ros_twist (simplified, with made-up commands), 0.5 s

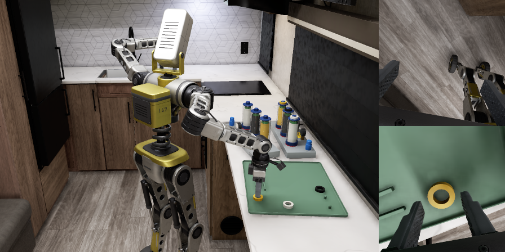R 49 -546 44, 0 0 -100, -83 -56 0, 50. L 359 396 296, 0 0 -100, 0 -100 0, 110. Base. Camera -1020 -1314 862, 62 69 -38, 74 -67 -1

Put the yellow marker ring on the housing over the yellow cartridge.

right_twist: {linear: {x: 0.001, y: 0.002, z: -0.048}, angular: {x: 0.00, y: 0.00, z: 0.00}}
right_gripper: {position: 0.050}
left_twist: {linear: {x: 0.000, y: 0.000, z: 0.000}, angular: {x: 0.00, y: 0.00, z: 0.00}}
left_gripper: {position: 0.110}
cmd_vel: {linear: {x: 0.000, y: 0.000}, angular: {z: 0.000}}
